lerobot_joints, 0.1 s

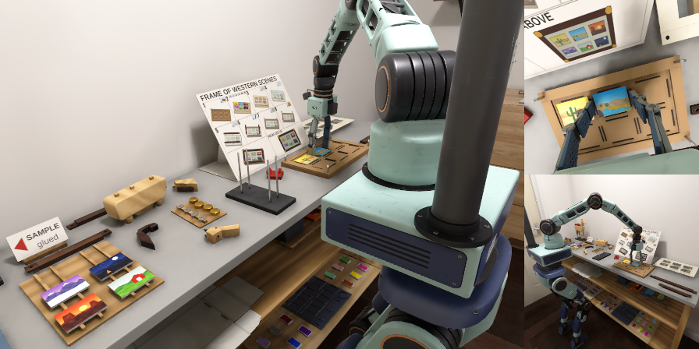R joints 51 59 11 72 -9 47 -40, 488 -430 38, 7 0 -100, 1 -100 0, 77. Torso joints 384. Base. Camera -164 573 477, 62 -66 -41, -75 -66 -6
{"j1.pos": 50.9, "j2.pos": 59.2, "j3.pos": 11.2, "j4.pos": 71.6, "j5.pos": -9.0, "j6.pos": 47.3, "j7.pos": -39.8, "grip.pos": 56, "t1.pos": 384.2, "forward.pos": 0.0, "left.pos": 0.0, "turn_left.pos": 0.0}

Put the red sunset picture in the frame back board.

{"j1.pos": 50.7, "j2.pos": 57.6, "j3.pos": 11.2, "j4.pos": 72.8, "j5.pos": -8.8, "j6.pos": 47.6, "j7.pos": -39.5, "grip.pos": 56, "t1.pos": 384.2, "forward.pos": 0.0, "left.pos": 0.0, "turn_left.pos": 0.0}
